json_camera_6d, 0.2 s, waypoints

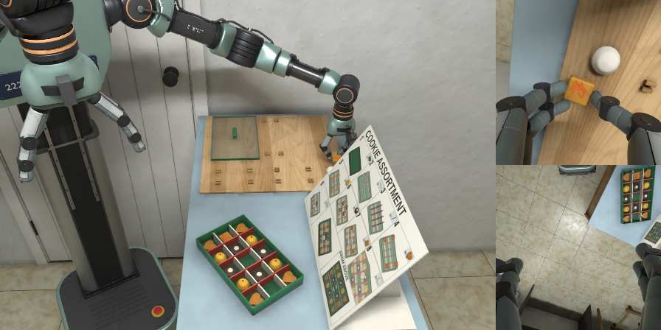R -225 -15 598, 0 78 63, 87 -31 39, 126, tips 0 -75 146, 12 74 147, -12 74 147. L 281 -32 1391, 0 78 63, -96 17 -21, 23, tips 0 21 145, 12 -21 147, -12 -17 146. Base. Camera 1741, 0 -78 -63
{"right": {"position": [-0.225, -0.015, 0.598], "rotation": [-0.497, -0.545, 0.675, 0.868, -0.314, 0.386], "gripper": 0.126, "thumb": [0.000, -0.075, 0.146], "index": [0.012, 0.074, 0.147], "middle": [-0.012, 0.074, 0.147]}, "left": {"position": [0.281, -0.032, 1.391], "rotation": [0.273, 0.605, -0.748, -0.962, 0.173, -0.211], "gripper": 0.023, "thumb": [0.000, 0.021, 0.145], "index": [0.012, -0.021, 0.147], "middle": [-0.012, -0.017, 0.146]}, "base": [0.000, 0.000, 0.000]}

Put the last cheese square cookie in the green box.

{"right": {"position": [-0.226, -0.015, 0.598], "rotation": [-0.497, -0.544, 0.676, 0.868, -0.314, 0.385], "gripper": 0.126, "thumb": [0.000, -0.075, 0.146], "index": [0.012, 0.074, 0.147], "middle": [-0.012, 0.074, 0.147]}, "left": {"position": [0.262, -0.040, 1.364], "rotation": [0.231, 0.609, -0.759, -0.973, 0.151, -0.175], "gripper": 0.009, "thumb": [0.000, 0.019, 0.145], "index": [0.012, -0.016, 0.146], "middle": [-0.012, -0.016, 0.145]}, "base": [0.000, 0.000, -0.001]}
